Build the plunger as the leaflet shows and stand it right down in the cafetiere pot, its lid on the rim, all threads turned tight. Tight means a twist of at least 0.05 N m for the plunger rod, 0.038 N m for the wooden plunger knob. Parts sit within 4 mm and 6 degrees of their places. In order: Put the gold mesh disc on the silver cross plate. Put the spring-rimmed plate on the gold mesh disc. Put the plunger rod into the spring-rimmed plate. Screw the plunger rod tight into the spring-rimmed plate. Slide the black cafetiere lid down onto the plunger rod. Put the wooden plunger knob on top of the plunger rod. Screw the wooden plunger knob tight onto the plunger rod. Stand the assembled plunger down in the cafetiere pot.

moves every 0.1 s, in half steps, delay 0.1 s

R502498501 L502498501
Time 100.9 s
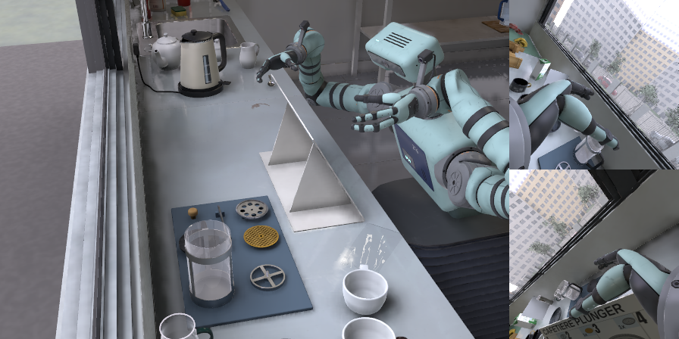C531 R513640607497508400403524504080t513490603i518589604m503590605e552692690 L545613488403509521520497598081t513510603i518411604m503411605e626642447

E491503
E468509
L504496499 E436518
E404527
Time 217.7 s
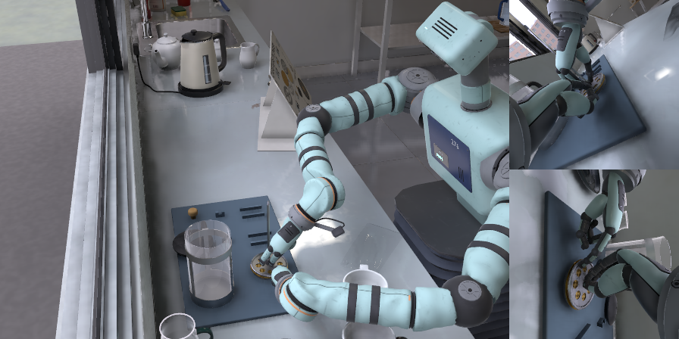C531 R504711498464589528439500421003t515532603i519543604m505553606e535662578 L508718478494594533535533413000t528434579i524408602m505466554e589680432

R503498510500396498500i501512501
R501498508498406500500i501507501m500499500e492488545
R499496506498412500500t499504501i501498501m500495500e497500526
R495494505498414500500t499504501i500497501e505548505
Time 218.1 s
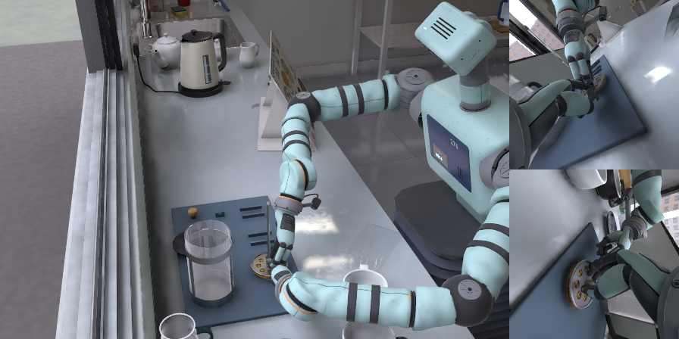C531 R504711499455589495512501401018t514525604i520555605m505556605e531660595 L508718478494594533535533413000t528434579i524409602m505466554e589681432

R495496505498412498500t499505500i500495500m500495500
R497498506498404498500t500506500i500494500m500495500 Li499511503
R497498504498398500500t500504500i500494500m500495500
R500496500498426500500t500500499i500494500m500500499 Li498510502
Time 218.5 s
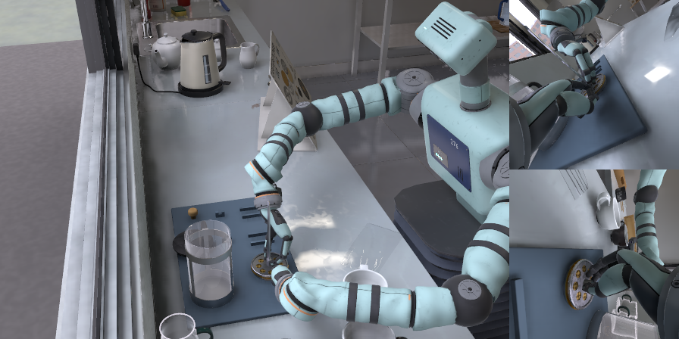C531 R504711499469589468573501431008t513529605i520551606m505551606e533669591 L508718478494594533535533413000t528434579i524409603m505466554e589681432

R504496499498472500500t499500499i500494499m500501499
R504498499500530500500t499508498i499498499m500497499 Li498509502
R504498499502580500500t500514496i499497498m500493498 Li499508502
R506496499500596500500t501519494i498496498m499491497
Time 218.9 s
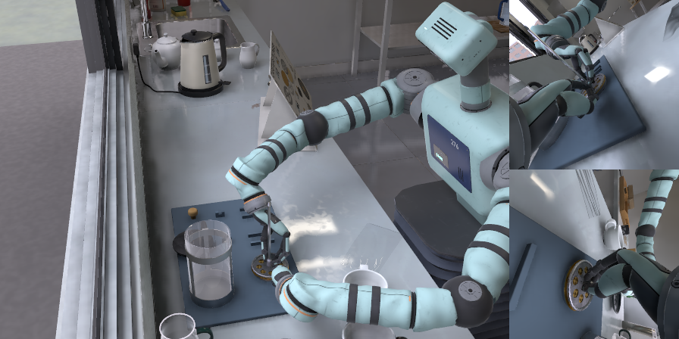C531 R504711499476589462586501448005t513529605i520544605m505550605e534670585 L508718477494594534535534413000t528434579i524410602m505466554e589681432

R506496497498594500500t501518493i499494497m499489495 Li499507503
R505496495498590500500t501516494i499495498m499488494
R505496495498588500500t501514494e497470492 Li499506502
R503496496498586500500m499487494e502502472
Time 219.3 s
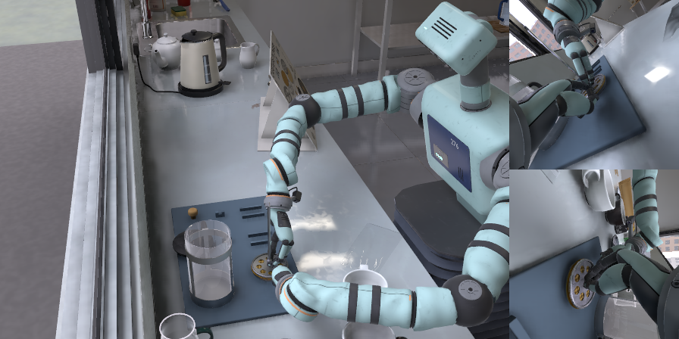C531 R504711498457589488530501405000t514534604i520542604m505550606e531662595 L508718477494594533535534413000t528434579i524410603m505466554e589681432

R499496496498594502500i499497499
R497496496500608502500t500513495 L502504502i499507502
R492496497500614502500t500506498i499498499m501494497 Li499507502
R492496497502614502500t500499500i500499499m501500500
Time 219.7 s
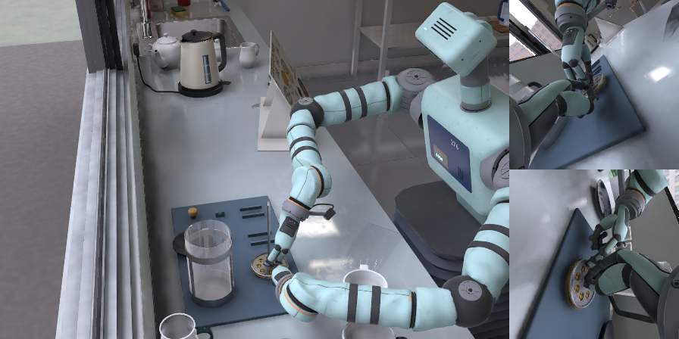C531 R504711498460590519459501409000t514535604i520543604m504551606e533662585 L508718478494594533535533413000t528434579i524408602m505466554e589681432

R496494501501582504500t500498500i500500499m501501500
R499494504501532504500t500498500i500501500m500501500
R501496506502478502500t500498500i500502500m500502500 Li500509503
R503496508500426500500t500497500i500503500m500503499e472498573
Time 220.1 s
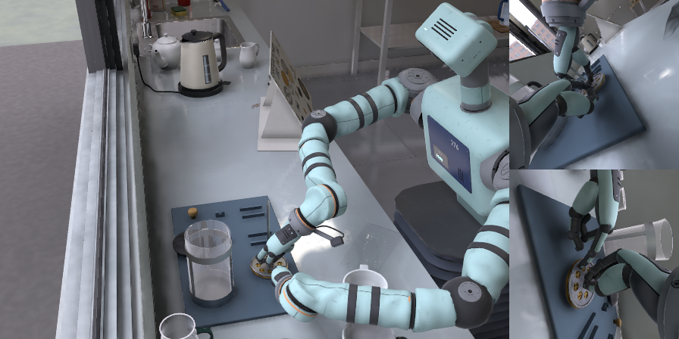C531 R504711498476589538415500447004t514532604i520544604m505553607e539663568 L508718478494594533535533412000t528434579i524406601m505466554e588681432

R505496509500396500500t499493500i501509500m500505499e467498600 Li500510503
R507498509500386500500t499493500i501511501m500502499e474502602
R505498509500392500500t499495500i500509501m500499499 Li500509503
R503496506498402500500e492490557
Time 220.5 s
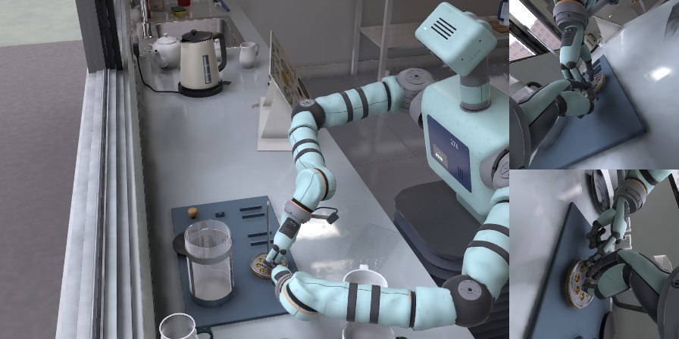C531 R504711498457589515469501405015t514527604i521552604m505557606e532662587 L508718478494594533535533412000t528434579i524408602m505466554e589681432

R499496506498408500500t499503501i499500501m501497500
R495496507498412500500t499504500i500497500m501495500e502530514
R495496507498410500500t500505500i500496500e510562489
R495496505498404500500t500505500i500495500m500495500
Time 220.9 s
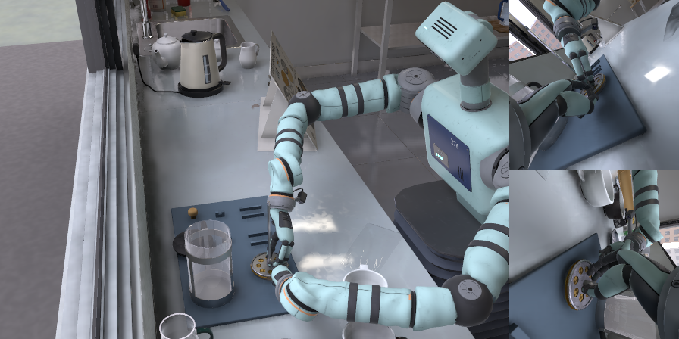C531 R504711499458589484538502408015t513527605i520555605m506553605e532663596 L508718478494594533535533413000t528434579i524408602m505466554e589681432

R497496504498396498500t500503500i500496500m500495500 Li499508503
R500496502496414497500t500499500i500495500m500495500
R504496499496458499500i500495500m500500499
R504496499500512502500i500495500 Li499507502
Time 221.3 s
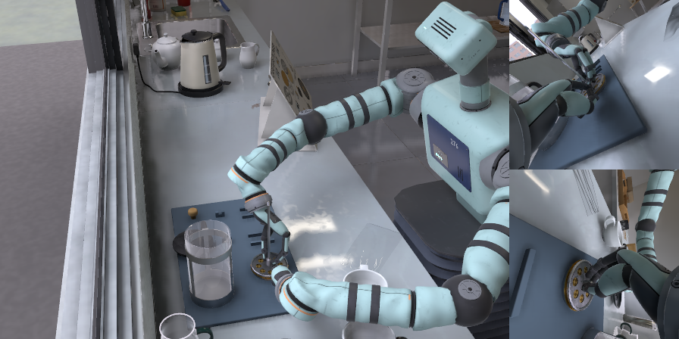C531 R503711499480589460589500454008t514528605i520549605m506548606e535669582 L508718478494594533535533413000t528434579i524408602m505466554e589680432

R504498499502566502500i500495500
R504498499500594502500t499505499i500499500m500499500 Li499506502
R506496499498596502500t500510497i499498499m499495499e484464558 Li499507502
R504496497498592500500t501515495i498496497m499492497 Li499506502
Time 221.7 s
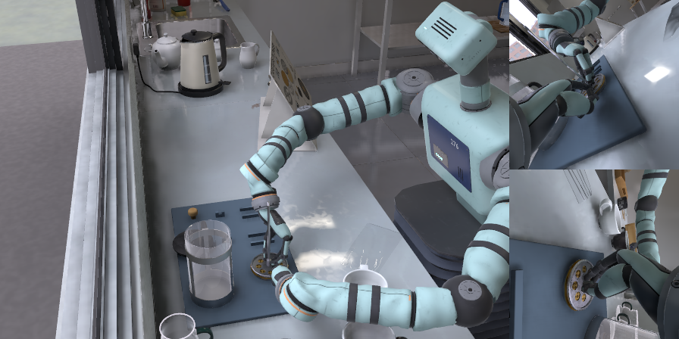C531 R504711499465589472565502424007t513527605i520544605m506550605e533669592 L508718478494594533535533413000t528434579i524409602m505466554e589681432

R505498495498588500500t501515494i498495497m499491496e496466499
R503496494498588500500t501513495m499489495e503502476
R501496496498594502500
R499496496500606502500t500511496 Li500506502
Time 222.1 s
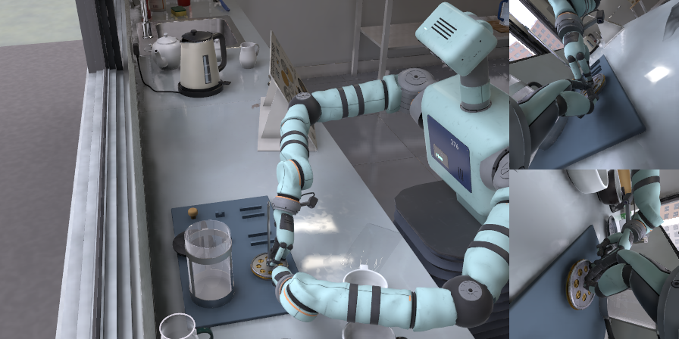C531 R504711498456590500502501400000t514533603i519542604m505550606e532662593 L508718478494594533535533413000t528434579i524408602m505466554e589681432

R495494495500612502500t500506498i500498499m500493497
R492494497499614504500t500501500i500499500m501499500 Li500507502
R496494499501592504500t500499500i500501500m501501500
R500494502502544502500t499498500m500502500
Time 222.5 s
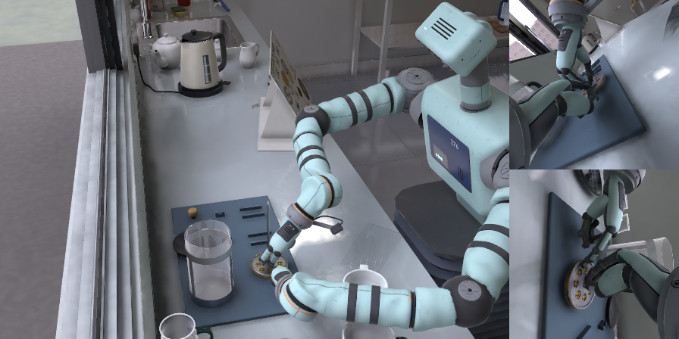C531 R504711498470590532427500432001t514533603i519543604m504550606e536663574 L508718478494594533535533412000t528434579i524406601m505466554e589681432

R501496506502488502500t499498500i500502500 Li499510503
R503496508502434502500t500497500i500503500m500502500
R505496509500400500500t500496500i500504500m500503500e467500597 Li499510503
R505498511500388500500t500496500e472498601
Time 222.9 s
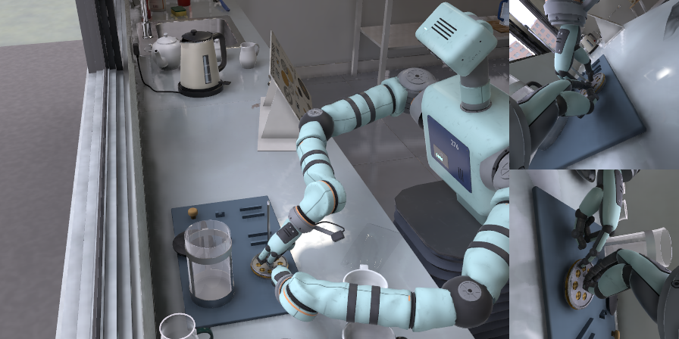C531 R504711498468589532429500429006t514530604i519545604m505553606e536664575 L508718478494594533535533412000t528434579i524407601m505466554e588681432

R505498509500390500500t500498500i499503500
R503498506500398500500t500501500i499501500e490490563 Li499509503
R501496508498404500500t499500501i501502501m501496499
R497494508498408500500t499502501i502499501m501493499e502526518
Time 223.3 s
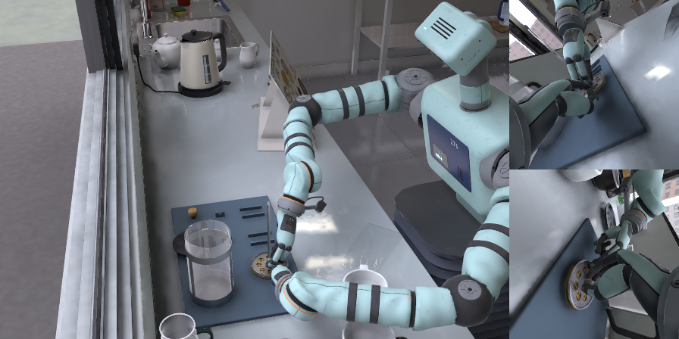C531 R504711498455589500503502400012t514527603i518549604m505555606e532662593 L508718478494594533535533412000t528434579i524407602m505466554e589681432

R495494505498410500500t499502501e509556491
R495496505498406498500t499504500i500497500m500494499
R496498503498398498500t499500500i500496500m500494500
R500496502496410499500m500499500
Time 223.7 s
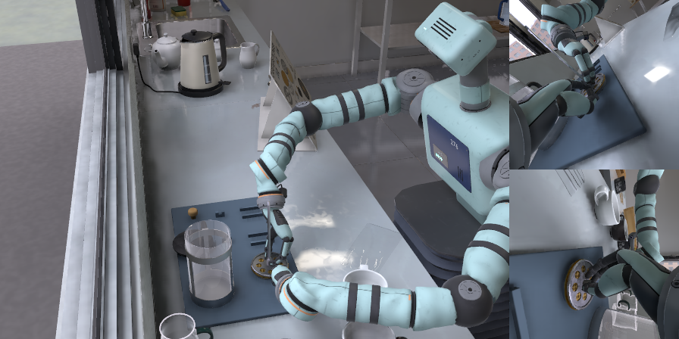C531 R504711499466590472567502425007t513529605i520548605m506549606e533669592 L508718478494594533535533412000t528434579i524408602m505466554e589681432

R504496501496452499500i500496500
R504498499498504500500t499504499i500498500m500497499
R504496499502560500500t500511497i499498499m499494498
R504496499502594502500t501515495i499497498m499492497
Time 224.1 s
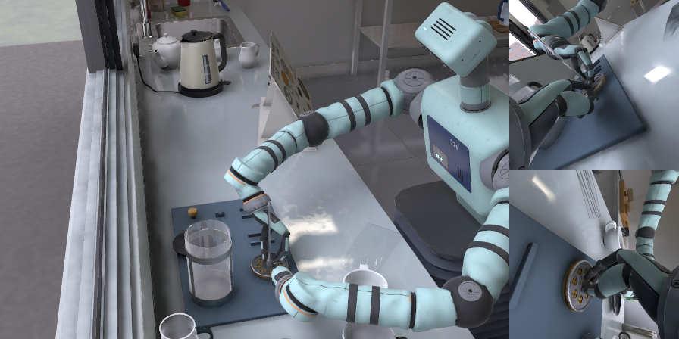C531 R504711499479589460588500453007t513526605i520544605m506548606e535670583 L508718477494594533535533413000t528434579i524409602m505466554e589681432

R504496499498598502500t501515495i499497498m499491496
R504496497496592501500t501514495i499496498m499489494 Li499507502
R507496495498588500500i499496498m499487493
R504496497498588500500e501492478
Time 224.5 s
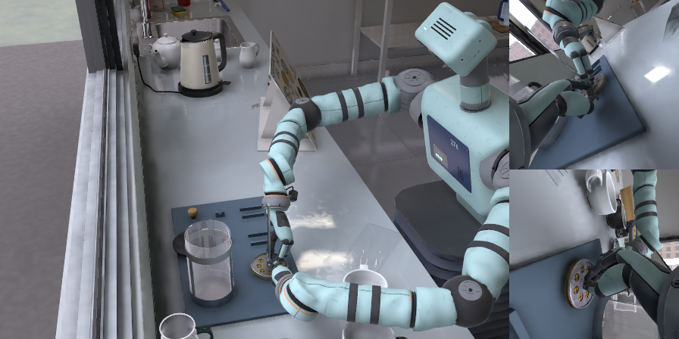C531 R504711498457589485536501407001t514532604i519543604m505548607e532665596 L508718478494594533535533413000t528434579i524409602m505466554e589681432

R501496496498594502500 Li500507502
R497496496500604502500i499497499 Li500507502
R495496495500612502500
R494496497500614502500
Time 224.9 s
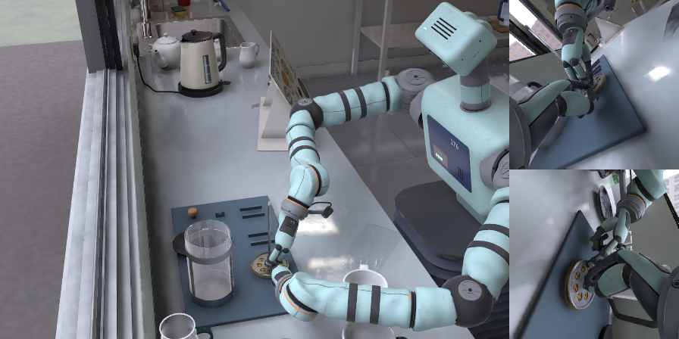C531 R504711498459590516465501406001t514532604i519542604m505548606e533664586 L508718478494594533535533412000t528434579i524408602m505466554e589681432

R496494499502596502500e535490400
R498494502503552504500
Rt498512496
hold
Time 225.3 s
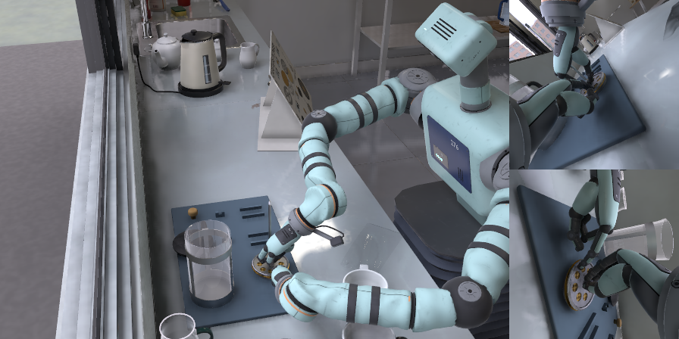C531 R504711498477589539415500448001t515532604i519542604m505548606e539662568 L508718478494594533535533412000t528434579i525406601m505466554e588681432

Li498510504
hold
R501496504t498511496m500488494
R501496504500498500500t499505498i500499499m500494497
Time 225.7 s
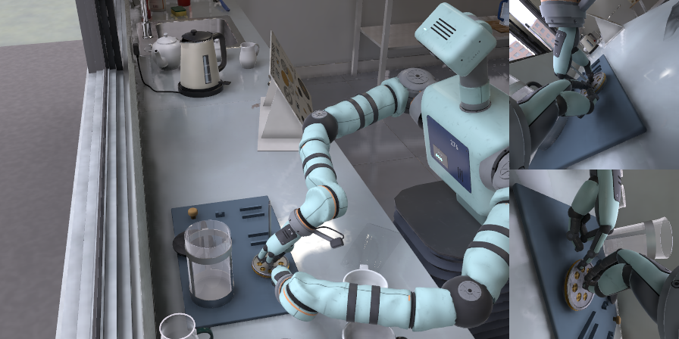C531 R504711498476589539414500448001t515532604i519542604m505548606e539662567 L508718478494594533535533412000t528434579i524406602m505466554e589681432

R499496504500496500500t500499500i500501500m499500500
R499498504500496500500t500499500m499501500
R501498504500494500500t500499500i500502500m499502500
R503496504500464500500t500498500i500502500m500502499
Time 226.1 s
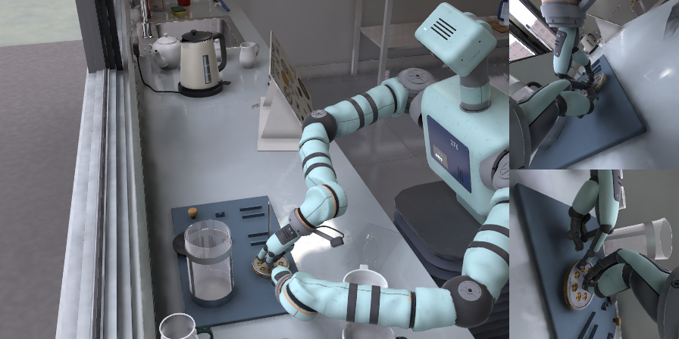C531 R504711498476589538415500447004t515530604i520544604m505549607e539663568 L508718478494594533535533412000t528434579i524406602m505466554e589681432

R503498506500424500500t500496500i500504500m500503499
R505498509500398500500t499493500i501509501m500505499e469502599
R505498511500388500500t498494500i501511501m501504499e477498598 Li499510503
R503496508500392500500t498498500i500507501
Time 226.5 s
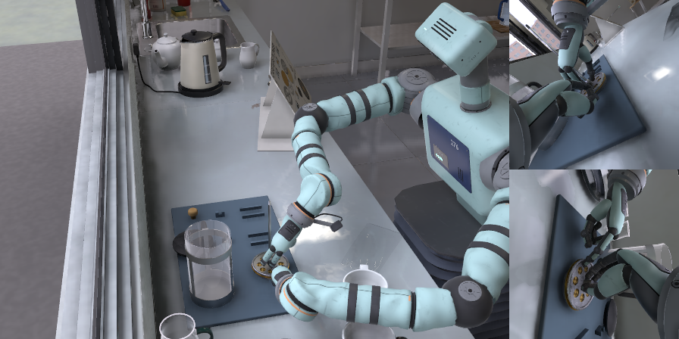C531 R504711498461589523451500413012t515526604i520548604m505553606e534663582 L508718478494594533535533412000t528434579i524407602m505466554e589681432

R501496508500400500500i500504501
R499498508500406500500t499505500i500498501m500496500 Li499509502
R495496505498410500500t500505500i500496500e503534508
R493496505498410498500t500505500i500495500m500495500
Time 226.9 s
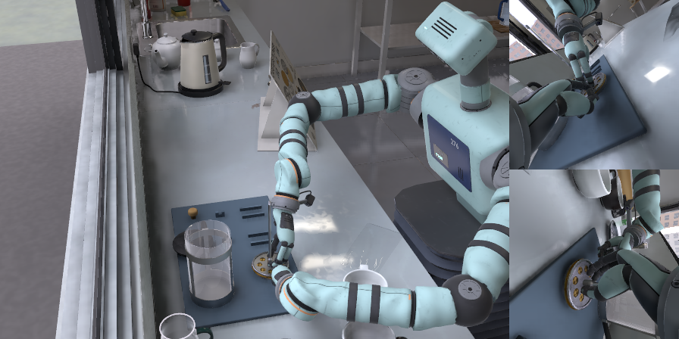C531 R504711499456589490525502403017t513525604i520555605m505555605e531662596 L508718478494594533535533412000t528434579i524408602m505466554e589681432

R495498505498404498500t500502500i500494500m500495500
R497498504498398500500t500498500i500495500m500495500
R502496502496420499500i500494500m500495500
R504496501496464499500t500503499i500498499m500499499
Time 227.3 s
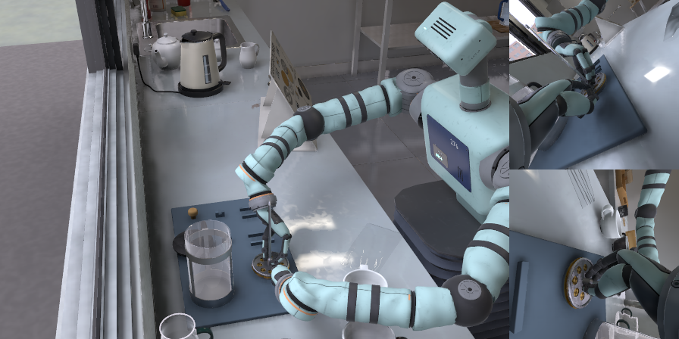C531 R503711499475590464583501444008t513528604i520549606m505549606e534669586 L508718478494594533535533412000t528434579i524409602m505466554e589681432

R502496498500518500500t500512497i499497498m500498498
R502498498502570502500t501515496m500498498
R506496499500594502500i499497499m500497498
R508496499498596500500t501513496i499495499m499495498 Li499509503
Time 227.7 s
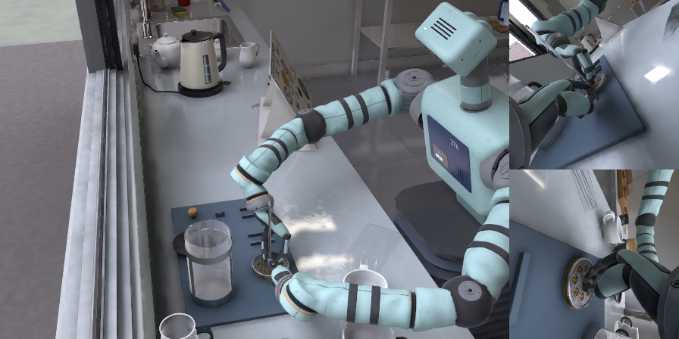C531 R503711498471590466577501436005t513529604i520547605m506548605e534670589 L508718478494594533535533412000t528434579i524409602m505466554e589681432

R506496497498592500500t502513495i499493498m499493497
R505498495498588500500t502513495e495468495
R503498494498588500500e502504472 Li499507502
R501496494500596502500t502514495
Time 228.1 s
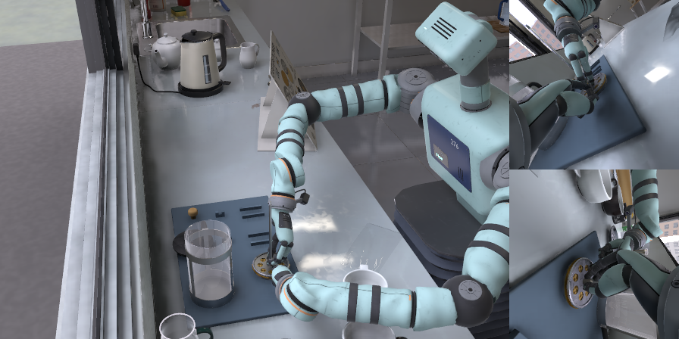C531 R504711498456589493517501401004t512530604i520546605m505548605e531662595 L508718478494594533535533413000t528434579i524409602m505466554e589681432

R499496494500606502500 Li499507502
R495496495500612502500t501507498i499498499m500496498
R495496495502614502500t500499500i499500500m500499500 Li499506502
R496496499501588504500i500501500m500501500
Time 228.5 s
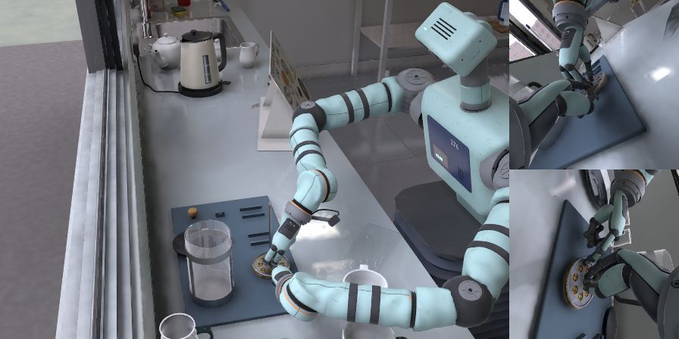C531 R504711498465590526442501419004t512530604i520546605m505548605e534663580 L508718478494594533535533412000t528434579i524409602m505466554e589681432

R500496502501540504500t500499500i500501500m500502500
R501496504502482502500t500499500i500502500m500503500
R503496506502430500500t500498500i500503500m500503500
R505496509500400500500t500496500i500505500m500504500e469500597
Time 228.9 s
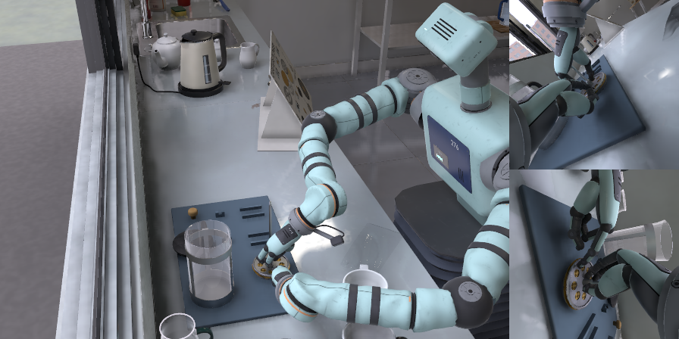C531 R504711498473589536420500440008t512528604i520548605m505550605e538664571 L508718478494594533535533412000t528434579i524408602m505466554e589681432

R505498511500388500500i500503500e474500602
R505498511500390500500t500499500i500504500e484500587
R503498508498400500500t501500500m500501500e490490559
R499498508498406500500t501503500i500498500m500497500 Li499506502
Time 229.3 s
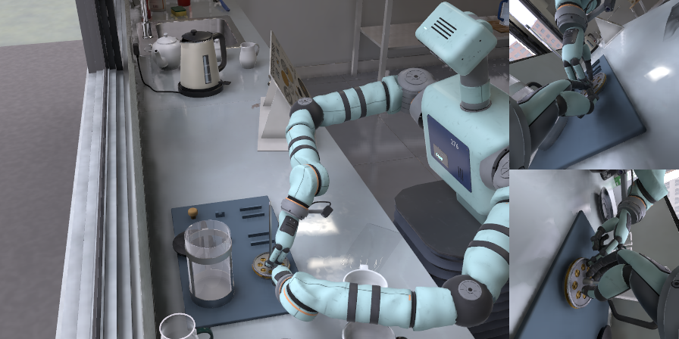C531 R504711498455589507486501401016t512524604i520552605m505554605e532663591 L508718478494594533535533412000t528434579i524409602m505466554e589681432

R495496507498410500500t501505500m500495500e502530512
R493496505498410500500i500496500e510558487
R495496505498406498500t500504500i500496500m500495500
R497498506498400498500i500496500m500495500 Li499506502
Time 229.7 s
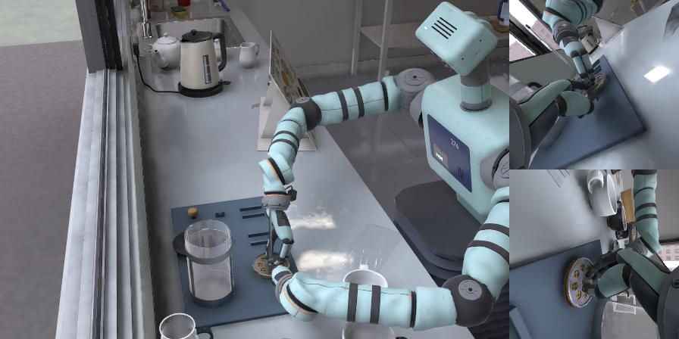C531 R504711499461589477553502415009t513528604i520550605m505550605e532667595 L508718478494594533535533412000t528434579i524408602m505466554e589681432

R499498504498412500500i499500500m500499499
R502498500498454500500t501508498i499498499m500497498 Li499505502
R504496501500508500500t501515495i499495498m500495497
R504496499502562500500t501517493i499494497m500494497
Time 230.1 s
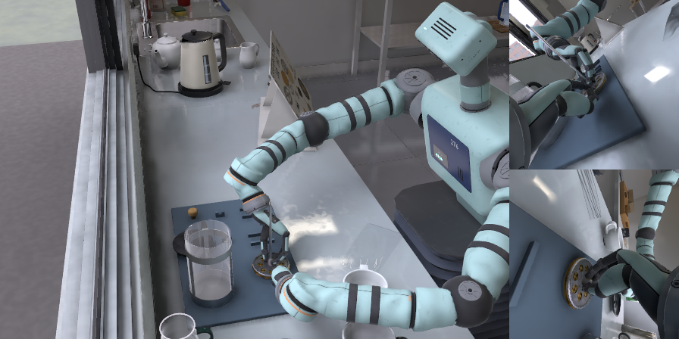C531 R503711499481589459591500458007t513529605i520549605m505548605e535669580 L508718478494594533535533412000t528434579i524408602m505466554e589681432

R506498499502592500500t501517493i499493497m500493497 Li499506502
R506496497498596502500t501516494m499493497
R507496495498592502500
R507496495498590500500i498493498
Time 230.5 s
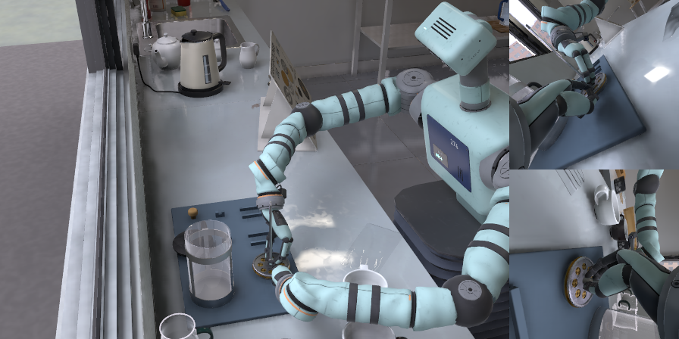C531 R503711499461589478552502415004t513531604i520548604m506548605e532668595 L508718478494594533535533412000t528434579i524408602m505466554e589681432

R505496495498588500500e501494478
R501496494498594500500
R499496494498604502500
R497496494500612502500t502509497i499496499m500496498 Li500505502
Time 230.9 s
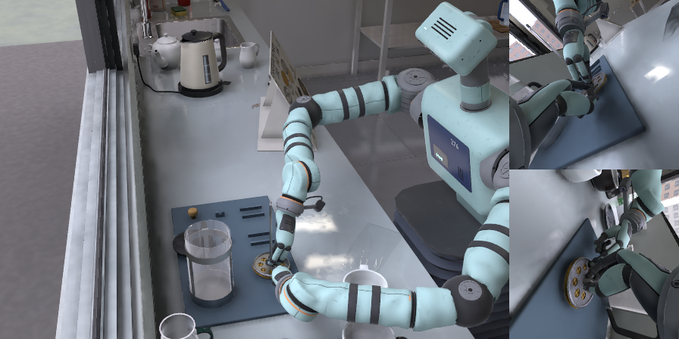C531 R504711498457590508485501401004t512531604i520547605m505547605e532664591 L508718478494594533535533412000t528434579i524408602m505466554e589681432

R495496493502616502500t500501500i500499500m500499500
R494496497503596504500t500499500i500501500m500501500
R498496500501548504500t500499500i500502500m500502500 Li500505501
R501496504502494502500t500499500i500503500m500502500
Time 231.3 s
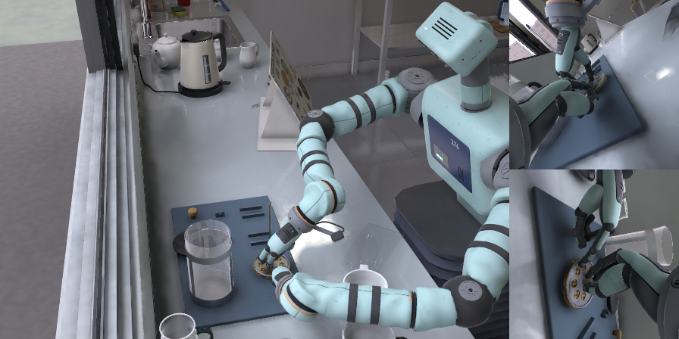C531 R504711498475589537418500443006t512529605i520548605m505548605e538664570 L508718477494594533535533412000t528434579i524407602m505466554e589681432

R503496506500440500500t501499500i500503500m500503500
R505496509500404500500t501496499i500505500m500505500e467500595
R505496509500390502500e473498599 Li499506502
R505498509500390500500t500497500
